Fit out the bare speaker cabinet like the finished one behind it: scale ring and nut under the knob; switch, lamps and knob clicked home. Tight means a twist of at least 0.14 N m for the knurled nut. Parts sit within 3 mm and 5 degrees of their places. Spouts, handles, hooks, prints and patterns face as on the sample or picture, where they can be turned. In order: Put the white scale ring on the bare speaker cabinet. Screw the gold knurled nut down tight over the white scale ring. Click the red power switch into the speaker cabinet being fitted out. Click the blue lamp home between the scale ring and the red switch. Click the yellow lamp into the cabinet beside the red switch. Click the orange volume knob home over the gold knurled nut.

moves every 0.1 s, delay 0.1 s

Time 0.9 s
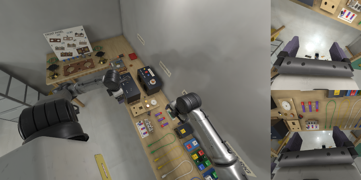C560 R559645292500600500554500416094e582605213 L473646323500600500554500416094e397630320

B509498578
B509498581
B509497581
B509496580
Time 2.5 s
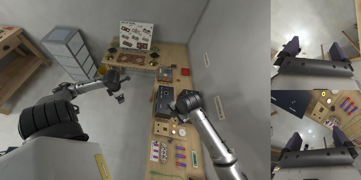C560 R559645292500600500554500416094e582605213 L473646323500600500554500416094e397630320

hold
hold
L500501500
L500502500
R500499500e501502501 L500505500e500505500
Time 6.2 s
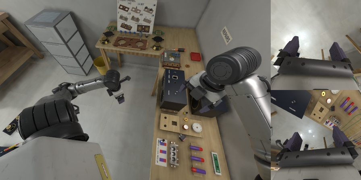C560 R559590291500600500554500416094e585576221 L473646323500600500554500416094e397630320

hold
L500501500
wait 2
R497499495e504494495 L504499498500500500472e504498506
R493497487e508486488 L511496496e510494515
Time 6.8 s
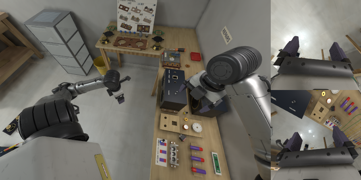C560 R559590291500600500554500416094e585576221 L473646323500600500554500416094e397630320

R485492472e515474478 L526490491e526488531
R477489459e518462469 L538486486e544490538
R475488453e516455465 L544484483e555491538
R475488453e511453467 L545484482500499500500e559489535
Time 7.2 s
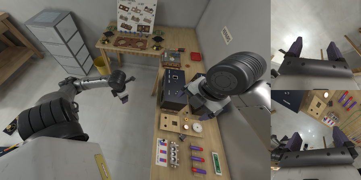C560 R552587281500600501554500416094e590566213 L482642319500600500554500416071e407626331

R474488455e507458470 L545483483e561485531
R474489457e505472475 L546482483e563484526
R476490458e504484480 L548482482e566484520
R482492467 L552481479e569482515
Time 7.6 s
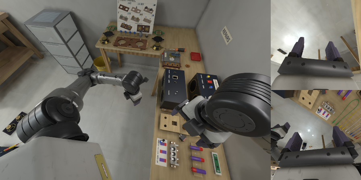C560 R542583262501600501554500416094e593549200 L501635312499600501555501416066e433621344

R488494479 L556479478e572480508
R494497491 L558479478e571473505
R498499497 L559480478e567464503
L559486477499499499500e562458500
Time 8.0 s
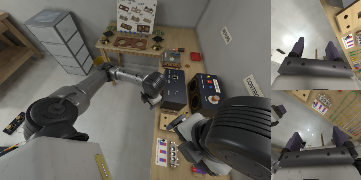C560 R536580253500600500554500416094e594547196 L520628305499600501555501416066e462612348

L559491476e558456495
L560496476e555455490
L561498476e554460482
R500500500 L562500477e552476473
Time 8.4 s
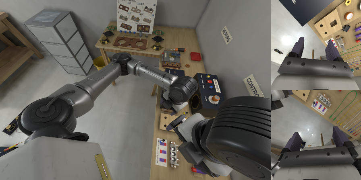C560 R536580252500600500554500416094e594546196 L548623294499600500556501417066e487594346

L561501476e549492466
L561501475e548495461
L560501476500500499500
L557504478
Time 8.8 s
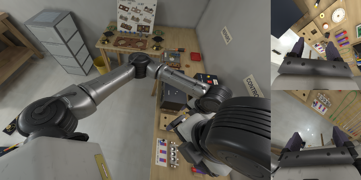C560 R536580252500600500554500416094e594547196 L573623284499600500556500417066e508587333

L550511480
L534529485499500499500
L518547492
L506553497
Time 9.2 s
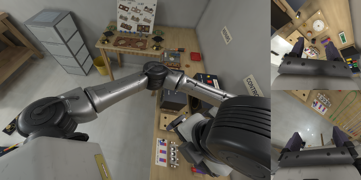C560 R536580252500600500554500416094e594546196 L593627276500600500556500417066e522587316

L501546499500500500500
L500530499
L501516500
L500507500
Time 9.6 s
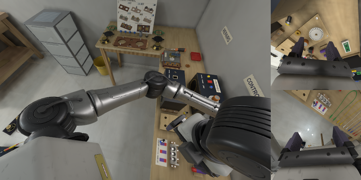C560 R536580252500600500554500416094e594546196 L595645276499600500556501417066e522596312

hold
hold
hold
L500502500
L500505500
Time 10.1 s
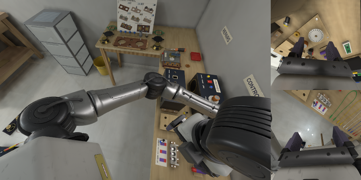C560 R536580252500600500554500416094e594546196 L595647276500600500556500417066e522597312

L501512500500499500500
L501518500
L501521501
L500520500
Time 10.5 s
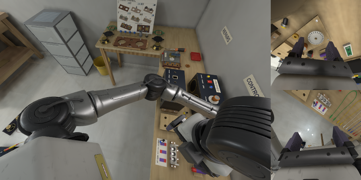C560 R536580252500600500554500416094e594546196 L595652276500600500557500418066e522600311

L500515500
L500508500
L501503500
hold
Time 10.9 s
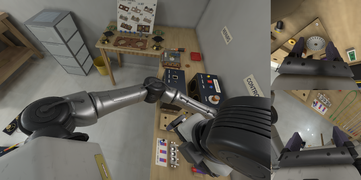C560 R536580252500600500554500416094e594546196 L595658276500600500557500418066e521603309

hold
hold
L500500500499500500460
L500500500499500500460
L500500501500500500460
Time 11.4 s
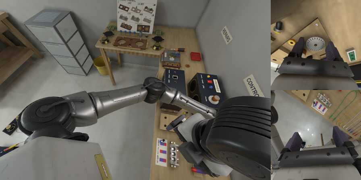C560 R536580252500600500554500416094e594546196 L595658276500600499557500418066e521603309

hold
L500500500500500500460
L500500500500500500460
L500500500500500500490
